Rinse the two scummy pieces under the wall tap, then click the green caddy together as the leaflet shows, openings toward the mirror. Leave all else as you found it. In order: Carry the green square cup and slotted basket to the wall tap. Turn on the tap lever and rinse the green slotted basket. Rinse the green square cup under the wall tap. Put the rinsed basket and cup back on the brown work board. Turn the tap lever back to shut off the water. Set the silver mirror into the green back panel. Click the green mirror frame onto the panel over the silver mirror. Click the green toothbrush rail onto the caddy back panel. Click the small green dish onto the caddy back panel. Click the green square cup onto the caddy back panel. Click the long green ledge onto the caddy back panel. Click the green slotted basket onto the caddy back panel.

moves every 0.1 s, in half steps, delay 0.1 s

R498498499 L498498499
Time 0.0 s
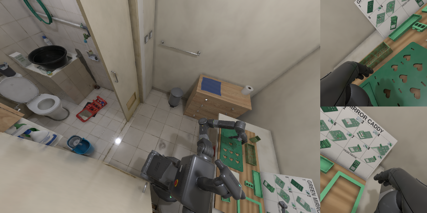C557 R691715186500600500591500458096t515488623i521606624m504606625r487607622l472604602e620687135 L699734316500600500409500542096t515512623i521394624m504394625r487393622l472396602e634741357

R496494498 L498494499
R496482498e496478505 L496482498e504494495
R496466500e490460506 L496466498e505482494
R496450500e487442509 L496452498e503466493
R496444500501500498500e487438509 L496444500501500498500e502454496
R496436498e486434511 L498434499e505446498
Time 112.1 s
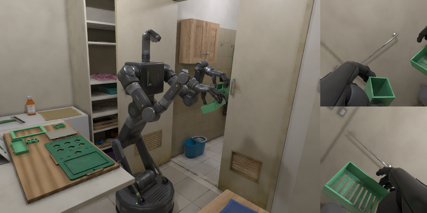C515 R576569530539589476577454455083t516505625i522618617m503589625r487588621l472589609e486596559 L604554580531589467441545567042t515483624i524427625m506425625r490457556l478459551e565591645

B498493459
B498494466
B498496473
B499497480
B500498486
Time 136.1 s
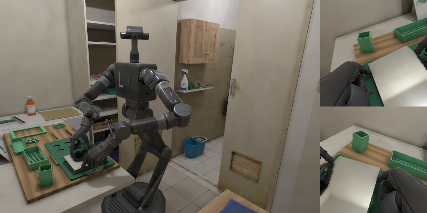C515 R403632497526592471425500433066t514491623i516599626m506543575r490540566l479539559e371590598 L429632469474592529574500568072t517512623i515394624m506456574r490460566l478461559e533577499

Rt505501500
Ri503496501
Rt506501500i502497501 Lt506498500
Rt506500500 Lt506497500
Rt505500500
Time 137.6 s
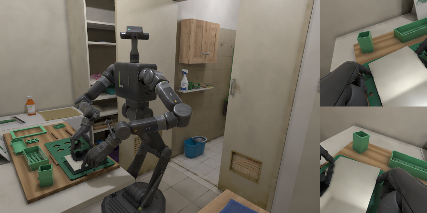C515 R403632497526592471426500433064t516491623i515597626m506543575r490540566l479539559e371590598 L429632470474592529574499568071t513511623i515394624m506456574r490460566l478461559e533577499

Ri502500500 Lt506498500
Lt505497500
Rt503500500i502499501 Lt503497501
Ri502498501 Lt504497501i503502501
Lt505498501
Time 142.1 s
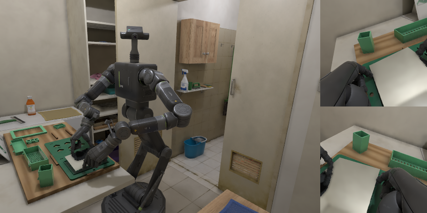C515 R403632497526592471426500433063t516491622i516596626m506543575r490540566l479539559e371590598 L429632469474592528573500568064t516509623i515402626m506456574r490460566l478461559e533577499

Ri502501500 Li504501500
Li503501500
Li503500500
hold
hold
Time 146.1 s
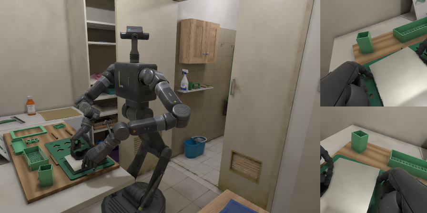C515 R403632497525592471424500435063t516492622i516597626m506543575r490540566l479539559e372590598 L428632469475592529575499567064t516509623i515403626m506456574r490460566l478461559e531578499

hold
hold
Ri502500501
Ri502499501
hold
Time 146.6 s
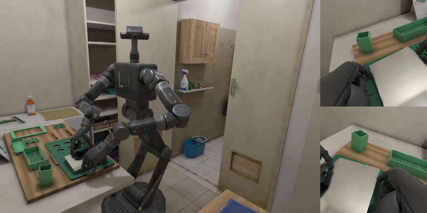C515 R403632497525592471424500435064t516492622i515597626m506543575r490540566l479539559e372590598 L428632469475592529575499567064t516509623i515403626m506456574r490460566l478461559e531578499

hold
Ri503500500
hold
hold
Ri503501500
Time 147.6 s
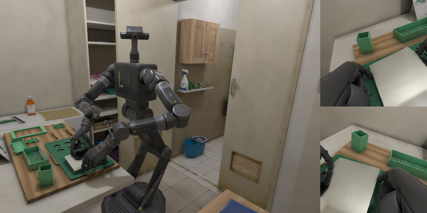C515 R403632497525592471424500435064t516492622i516597626m506543575r490540566l479539559e372590598 L428632469475592529575500567064t516509623i515403626m506456574r490460566l478461559e531578499

hold
hold
Li503502501
Ri503499501
Li504502501
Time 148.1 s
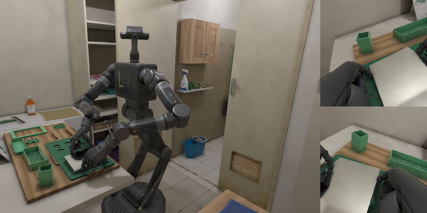C515 R403632497525592471424500435063t516492622i515596625m506543575r490540566l479539559e372590598 L428632469475592529575500567065t516509623i515402626m506456574r490460566l478461559e531578499

Ri503498501
hold
hold
R506498500 L494498510i504501500
R506500500
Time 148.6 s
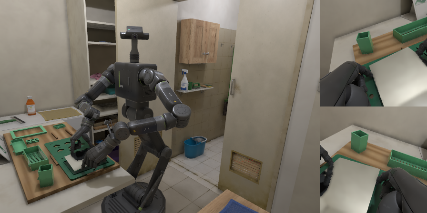C515 R403632497525592471424500435063t516491622i516596626m506543575r490540566l479539559e372590598 L428632469475592529575500567065t516509623i515402626m506456574r490460566l478461559e531578499

R504500500 L494500508i503500500
R504498502 L496498506
R502498504i502499500 L498496506i503501501
R502498504500500500500 Li503502501
R502496504 L500496504
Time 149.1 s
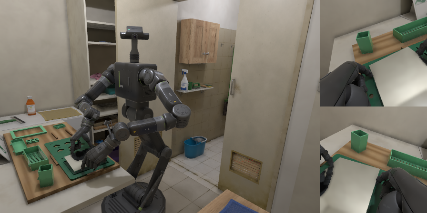C515 R403633498525592471424500435063t517491622i516595626m506543575r490540566l479539559e372591599 L428633469475592529575499566065t517509623i516402626m506456574r490460566l478461559e531578499

R502496504 L500496502
R500496506 L502496500
R496498506i500499501 L502496500
R494498508 L504496498t500501500
R492498510 L506496496t498503500i500501500
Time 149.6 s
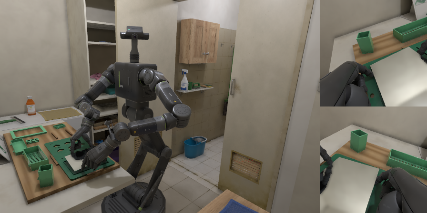C515 R403633498525592471424500435063t518491622i517595626m506543575r490540566l479539559e371591599 L429633468474592530575500566064t519509623i518403626m506456574r490460566l478461559e531577499

R492494510t499499501i499505499 L508494496t497503500i498495499
R492490510t498499501i499510498 L508488496i497492498
R494476510t498498500i499510497e486488501 L508476496i498493498
R494462510t498498500e484482499 L506462496t499500500
R496450506e484478495 L504450498i499498499
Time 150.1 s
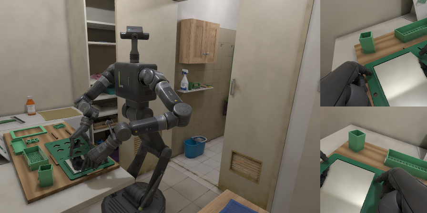C515 R401630500525592471424500435068t516490623i516602625m506543575r490540566l479539559e368589600 L430630467474592530575500566071t516512623i516396624m506456574r490460566l478461559e533575498

R496446504t499499500 L502444500
R498454504 L500452502
R498464504 L500464502
R500480504 L500480502
R500490502
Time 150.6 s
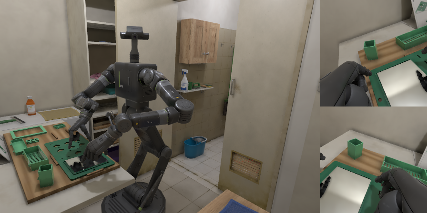C515 R400620501525592471424500435070t515488623i516602625m506543575r490540566l479539559e366586599 L431620466474592529575500566071t515512623i515397625m506456574r490460566l478461559e534570496

hold
hold
hold
L500498504
R498498506 L498498506
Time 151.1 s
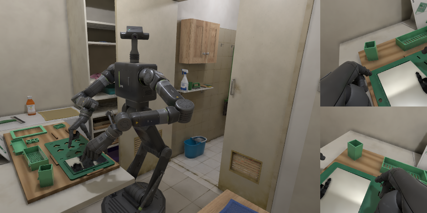C515 R400619501525592471424500435070t515488623i516602625m506543575r490540566l479539559e366586599 L431620466474592530575500566071t515512623i515397625m506456574r490460566l478461559e534570496

L498496508
L498496506
hold
L500498502
hold
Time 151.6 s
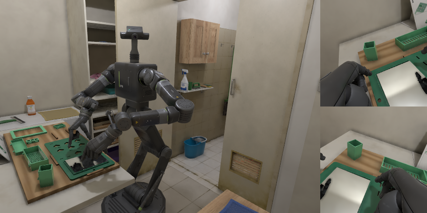C515 R400620501525592471424500435070t515488623i516602625m506543575r490540566l479539559e366586599 L431619467474592530575500566071t515512623i515397625m506456574r490460566l478461559e534570496

hold
hold
hold
hold
hold
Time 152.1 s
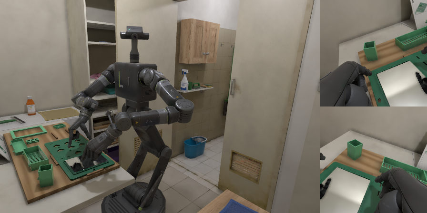C515 R400620501525592471424500435070t515488623i516602625m506543575r490540566l479539559e366586599 L431619467474592530575500566071t515512623i515397624m506456574r490460566l478461559e534570496

hold
hold
hold
hold
hold
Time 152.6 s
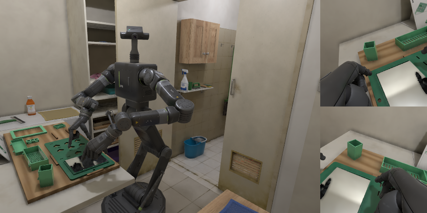C515 R400620501525592471424500435070t515488623i516602625m506543575r490540566l479539559e366586599 L431619467474592530575500566071t515512623i515396624m506456574r490460566l478461559e534570496

hold
hold
hold
hold
hold
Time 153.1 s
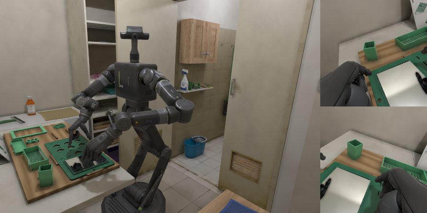C515 R400620501525592471424500435070t515488623i516602625m506543575r490540566l479539559e366586599 L431619467474592530575500566071t515512623i515396624m506456574r490460566l478461559e534570496

hold
hold
hold
hold
hold
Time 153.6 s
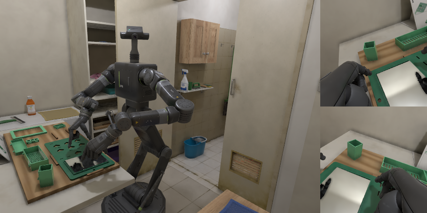C515 R400620501525592471424500435070t515488623i516602625m506543575r490540566l479539559e366586599 L431619467474592530575500566071t515512623i515396624m506456574r490460566l478461559e534570496

hold
hold
hold
hold
hold
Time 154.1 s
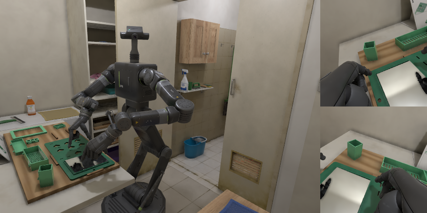C515 R400620501525592471424500435070t515488623i516602625m506543575r490540566l479539559e366586599 L431619467474592530575500566071t515512623i515396624m506456574r490460566l478461559e534570496

hold
hold
hold
hold
hold
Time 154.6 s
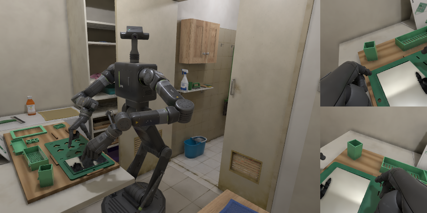C515 R400620501525592471424500435070t515488623i516602625m506543575r490540566l479539559e366586599 L431619467474592530575500566071t515512623i515396624m506456574r490460566l478461559e534570496

hold
hold
R508502492504498504500 L508490494
R517506479512498510500 L517484483
R529514463521498517500 L527478473
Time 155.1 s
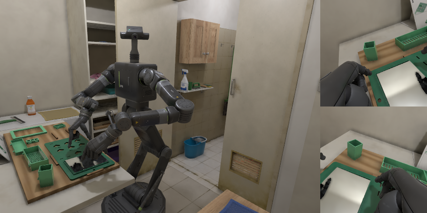C515 R401620500524593473425500434070t515488623i516602625m506543575r490540566l479539559e368585596 L431619466474592530575500566071t515512623i515396624m506456574r490460566l478461559e535569496

R536518455527498523500e555454410 L529478469
R540522450529498527500e568440401 L525478473
R536520451529498529500e582442407 L519482481
R529526461523498523500 L510488494
R519530475517498515500
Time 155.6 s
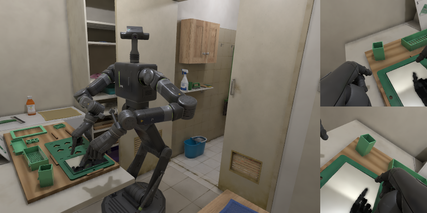C515 R409626489505600495426500433070t515488623i516602625m506543575r490540566l479539559e385574576 L437615459474592530575500566071t515512623i515396624m506456574r490460566l478461559e538565496

R510530492
R504524498
R500514502
hold
hold
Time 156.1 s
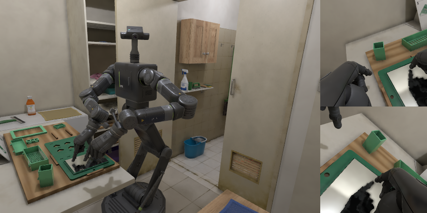C515 R410632487501600500426500433070t515488623i516602625m506543575r490540566l479539559e390575574 L437614459474592530575500566071t515512623i515396624m506456574r490460566l478461559e538565496

hold
hold
R500498504 L500496502
R500502504
hold
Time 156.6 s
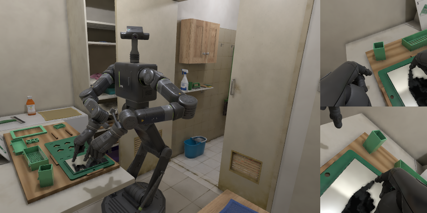C515 R410632487501600500426500432070t515488623i516602625m506543575r490540566l479539559e390575574 L437614459474592530575500566071t515512623i515396624m506456574r490460566l478461559e538565496

R500504502
R500502502
R500504502
R498504502
R498504502500498500500
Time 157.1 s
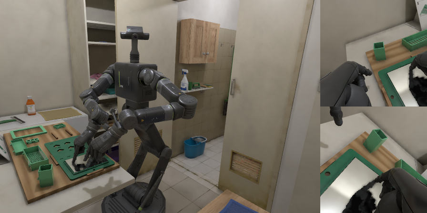C515 R410633487501600500426500433070t515488623i516602625m506543575r490540566l479539559e391576574 L437614459474592530575500566071t515512623i515396624m506456574r490460566l478461559e538565496

R498504500i500504499
R496504500500498500500
R496502498500498500500i500504498
R494502498
R496500500500498500500i500501500
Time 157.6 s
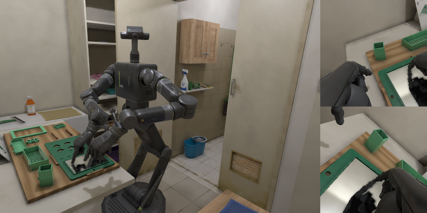C515 R410634486501600500427500431073t515486623i515606623m506543575r490540566l479539559e391576574 L437614459474592530575500566071t515512623i515396624m506456574r490460566l478461559e538565496

Ri500499501
R498500502
Rt499503501
hold
Rt499504501
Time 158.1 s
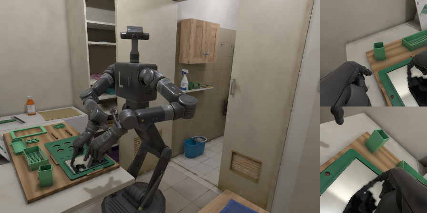C515 R410634486501600500428501431074t515486622i515605624m506543575r490540566l479539559e391576574 L437614459474592530575500566071t515512623i515396624m506456574r490460566l478461559e538565496

hold
Rt500504502
Rt500503501
R494490510t500499500
R483476523
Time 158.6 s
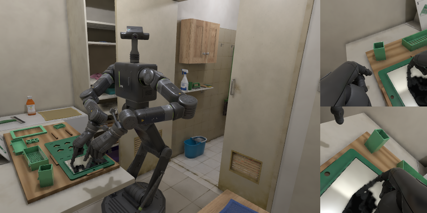C515 R409634486501600500428501431070t515489623i515605624m506543575r490540566l479539559e390576574 L437614459474592530575500566071t515512623i515396624m506456574r490460566l478461559e538565496

R469458537
R458446548
R458446550
R466454541
R479468529
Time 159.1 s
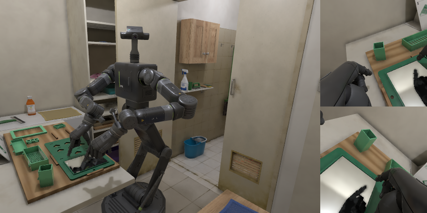C515 R402625494501600499428500431071t515488623i515605624m506543575r490540566l479539559e378575580 L437614459474592530575500566071t515512623i515396624m506456574r490460566l478461559e538565496

hold
R498494506
hold
hold
hold
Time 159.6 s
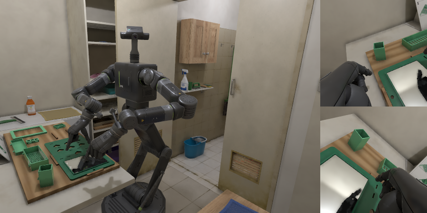C515 R400622497501600500428500431071t515488623i515605624m506543575r490540566l479539559e374574582 L437614459474592530575500566071t515512623i515396624m506456574r490460566l478461559e538565496

hold
hold
hold
R500498502
hold
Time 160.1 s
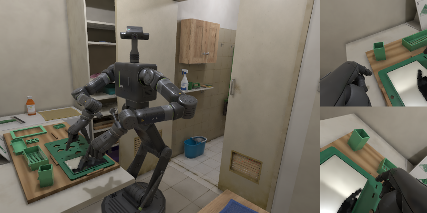C515 R399622497501600500428500431071t515488623i515605624m506543575r490540566l479539559e374574582 L437614459474592530575500566071t515512623i515396624m506456574r490460566l478461559e538565496

hold
hold
hold
hold
hold
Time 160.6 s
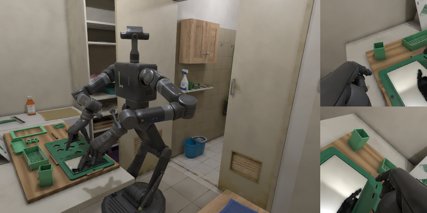C515 R399622497501600500428500431071t515488623i515605624m506543575r490540566l479539559e374574582 L437614459474592530575500566071t515512623i515396624m506456574r490460566l478461559e538565496

hold
hold
B504494500
B512483499
B521469498
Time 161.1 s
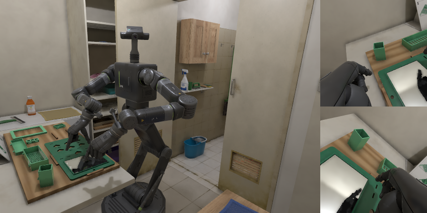C515 R399622497500600500428500431071t515488623i515605624m506543575r490540566l479539559e371574583 L437614459474592530575500566071t515512623i515396624m506456574r490460566l478461559e534565497

B527460497
B529457496
B525462497
B518474498
B508488499
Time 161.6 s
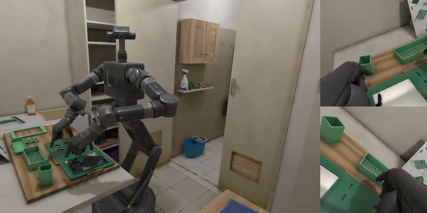C515 R372622504502600500427501432071t515488623i515605624m506543575r490540566l479539559e349574589 L409614466476592530576499565071t515512623i515396624m506456574r490460566l478461559e511564501

hold
hold
hold
hold
hold
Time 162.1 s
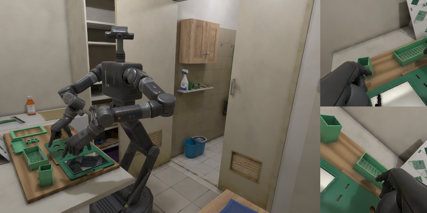C515 R374622503500600500427500431071t515488623i515605624m506543575r490540566l479539559e349574589 L411615465474592530576500565071t515512623i515396624m506456574r490460566l478461559e511565501

hold
hold
hold
hold
hold
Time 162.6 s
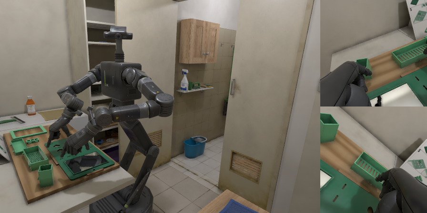C515 R372622504501600500427500432071t515488623i515605624m506543575r490540566l479539559e348574589 L410614465475592530576500565071t515512623i515396624m506456574r490460566l478461559e510564501

hold
hold
Ri501500500m500500506r500499502
Ri503501500m499505525r499499517l501498509
Ri505501500m498529544r497517545l500503531
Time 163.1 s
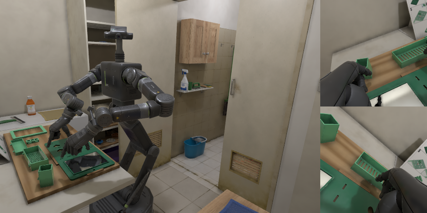C515 R372622504501600500427500432071t515488623i516604624m506543579r490539568l479539560e348574589 L409614465475592530576500565071t515512623i515396624m506456574r490460566l478461559e510565501

Rm499552541r496551551l496529546
Rm500551523r498564534l490562533
Ri501500500m499535505r500544510l493560510
Rm500517500r501519499l498532496
Rr500509498l501512494
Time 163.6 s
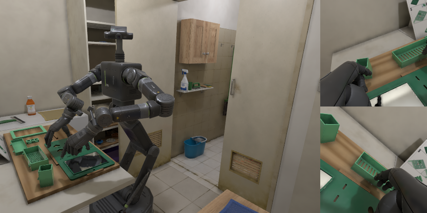C515 R372622504501600500427500432096t515488623i521606624m504602625r487600623l471598606e348574589 L410614465475592530576500565071t515512623i515396624m506456574r490460566l478461559e510565501

Rr500506499
hold
hold
R481498521500490500500t500502501i500494502m500498500r500498500l500498501e471490517 L526502503494498496500t500493502i500502501
R457498540500480500500t500507501i500488501m500492500r500492500l500493503e442488542 L554508502490498490500t500490501i500505501
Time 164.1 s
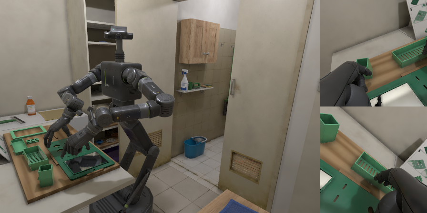C515 R372622504501600500427500431096t515488623i521605624m504607625r487607622l473603603e347574590 L410614465475592530576500565071t515512623i515396624m506456574r490460566l478461559e511564501

R426500565500468500500t500511501i500485501m500488500r500488500l500490505e413490577 L580514503483496487500t500491501
R413500577500462500500t500513501m500488500r500488500l500489504e408492602 L586514503481496485500t500495500i500506500
R395500588500456500500i500491500m500488500r500488500l499488502e403484624 L578514503483498487500t500497501i500504501
R391502592500452500500i500489500m500488500r500488500l500489501e411476634 L560510502488498488500t500485501i501515502m500500498r500500498l501500499
R390502594500450498500t500504499i500489500m499488500r500488500l500489500e425472637 L532506503t500496500i500504500m500501500r500500501l501500500
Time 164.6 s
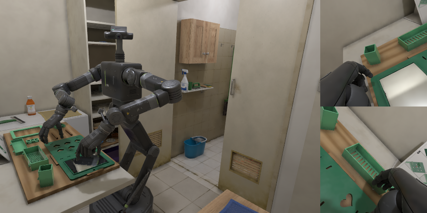C515 R356622517500600500447500415072t515503626i521588626m505591625r488591622l473587609e329571608 L427618465483597518574500567056t515501625i515404626m506456574r490460566l478461559e520545503

R392502594500450498500t500508500i500489500m499488500r500488500l500496500e439464634 Lt500486500i500514500m500500498r500500499l501500499
R390500594500450500500t500509500i500495500m500493500r500495500l500496500e453458630 Lt500508499i500493498m500500501r500500501l500500501
R392502594500452500500t500508500i500496500m500495500r500495500e466456615 Li500493499
R391502592500452500500t500509500m500496500r500497500
R389502592498452500500t500503499i500496499m500497499r500497500
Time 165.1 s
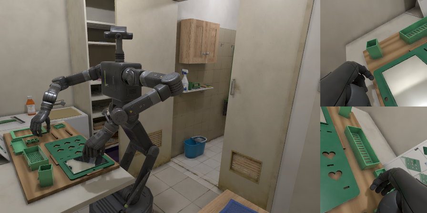C515 R327623542500600501489501401046t515513625i521574626m504575626r488576622l473576609e314561644 L431619465486598515574500567052t515499625i515407625m506456574r490460566l479461559e520539503

R393502592498452500500i500499500m500499500
R393500592500452500500t500502500
R393502592500450500500t501515498i500494499m500497499
R391502592500450500500t500501500i500501500m500499500
R392504594500448500500t499500500
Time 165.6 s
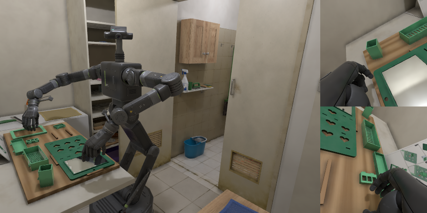C515 R300624563500600500527500404032t516524624i521569625m504572625r488574622l473576609e314560658 L431619465486598515574500567054t515501624i515406625m506456574r490460566l479461560e520539503

R393502592500448500500t499496501m500502501
R401502584500452500500m500501500e498500460
R413502573500460500500e496496444
R432500557500468502500e496494440
R450500542500476502500
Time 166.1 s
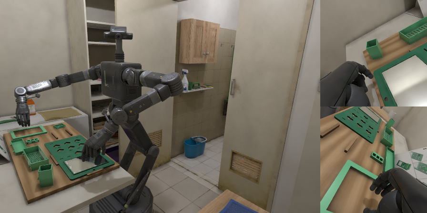C515 R277625582501600500561499420038t515520625i521573626m504573625r488574622l473576609e313560649 L431619465486598515574500567054t515501624i515406625m506456574r490460566l479461560e520539503

R471498527500486502500
R486498513
L502498502
hold
hold
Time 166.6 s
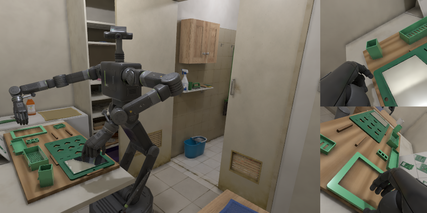C515 R271625587500600499567499426038t515520625i521573626m504573625r488574622l473576609e314560644 L431619465486598516574500567054t515501624i515406625m506456574r490460566l479461560e520539503

hold
hold
L500498500
L502498500
hold
